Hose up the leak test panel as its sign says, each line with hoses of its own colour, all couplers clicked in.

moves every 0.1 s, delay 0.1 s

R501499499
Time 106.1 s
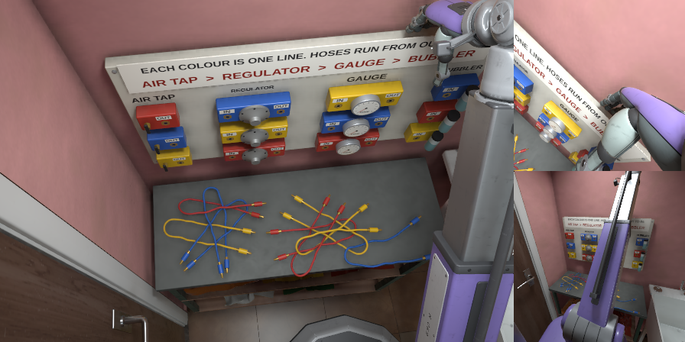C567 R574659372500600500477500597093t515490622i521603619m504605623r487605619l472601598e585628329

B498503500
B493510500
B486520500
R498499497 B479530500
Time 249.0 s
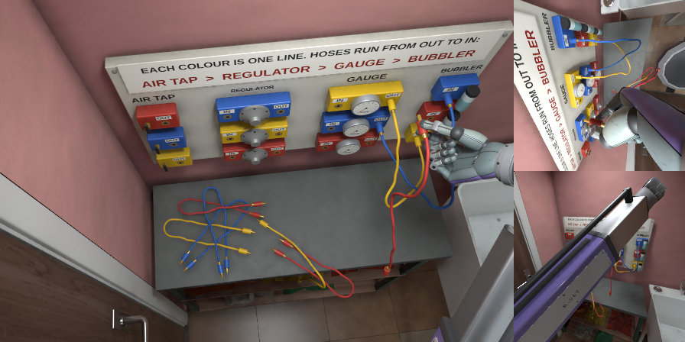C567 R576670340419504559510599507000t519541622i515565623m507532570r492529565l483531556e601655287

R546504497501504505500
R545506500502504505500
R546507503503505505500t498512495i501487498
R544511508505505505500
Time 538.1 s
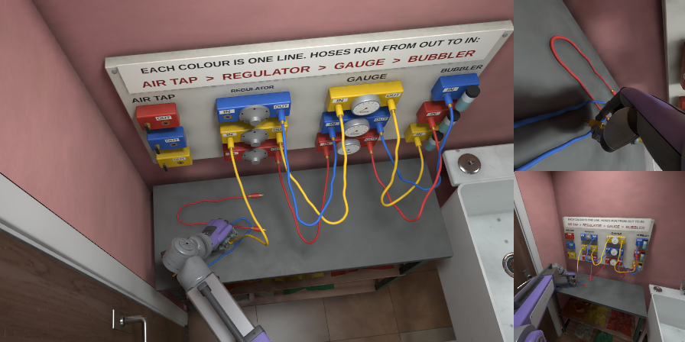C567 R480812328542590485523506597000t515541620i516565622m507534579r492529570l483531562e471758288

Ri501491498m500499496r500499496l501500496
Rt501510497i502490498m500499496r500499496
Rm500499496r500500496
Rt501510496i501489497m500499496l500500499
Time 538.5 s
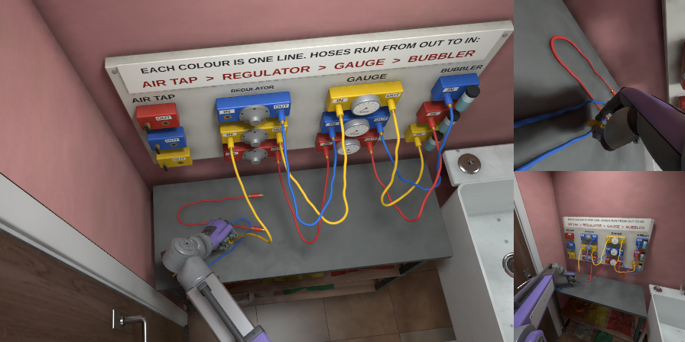C567 R480812328542590485523506597000t515542620i517565622m507533574r492528566l483531558e471758288

Rm500500496r500500497
Rt501510496
Rt501508497i501491498m500500499
Rt501503499i501497500m500500501r500501500
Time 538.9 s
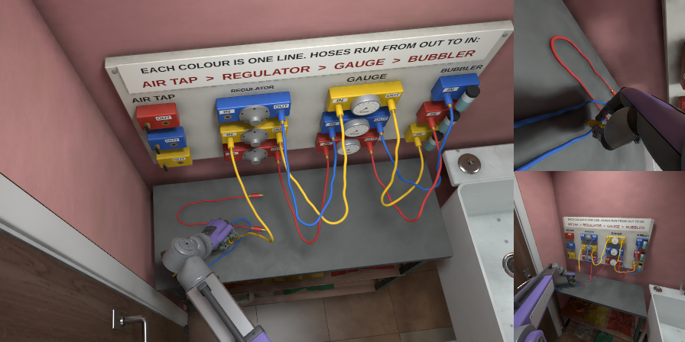C567 R480812328542590485523506597000t514542620i516565622m507533570r492528564l483531557e471758288

Rt501500500i501500500r500500501
Rt500499500i500501500m500500501
Rt500499500
Rt500499500i499501500
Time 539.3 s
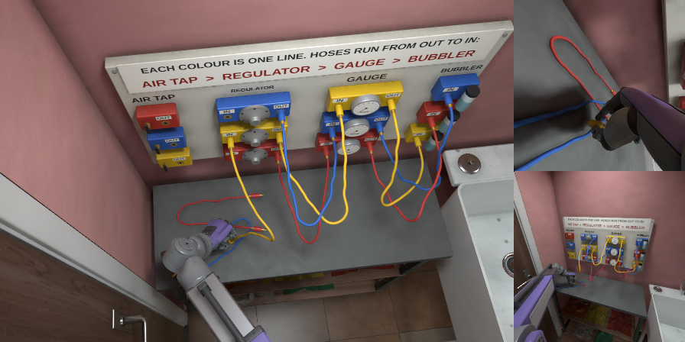C567 R480812328542590485523506597000t514541621i517567622m507533571r492528565l483531557e471758288

Rt500497500i500503500
Rt500496500
Rt500496500m500500502r500500501l500500502
Rt501492501i499503501m500501507r499501506l500500506
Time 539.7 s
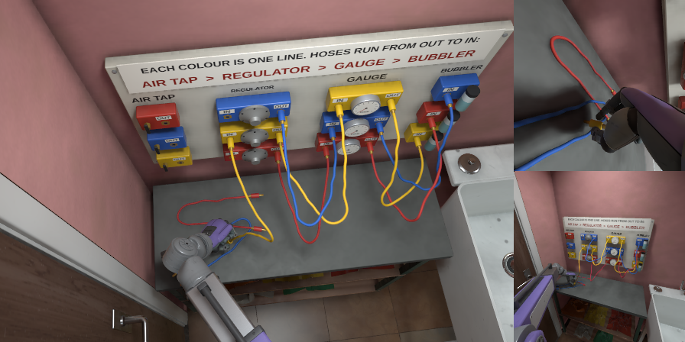C567 R480812328542590485523506597000t514538621i516569622m507533571r492528566l483531557e471758288

Rt501490501m500502507l500500505
Rt501491501i499502500m500502509r500500505l500501508
Rm500502505r500500504
Ri499499500r500501503
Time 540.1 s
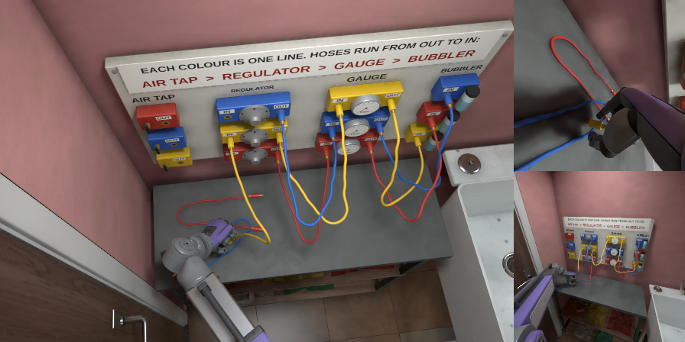C567 R480812328542590485523506597010t515528622i515572623m507535581r492529572l483531564e471758288

Rt500498500m500501503r500501503l500501502
R504498499i500498500m499501505l500501502
R507498498i500498500m500501503r500501502l500501502
R507499498m500501502r499501502l500500504
Rm500500501l500500502
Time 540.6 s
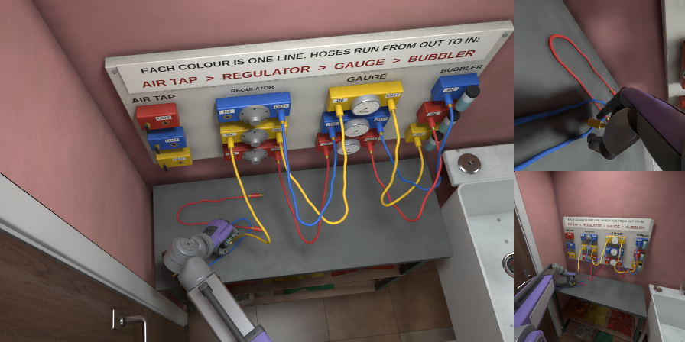C567 R481812328542590485523506597013t515526622i515571623m506536586r492530577l482532568e472758288

Rl500500502
hold
hold
Rt501503500i501494499
Rt500504500i501493499
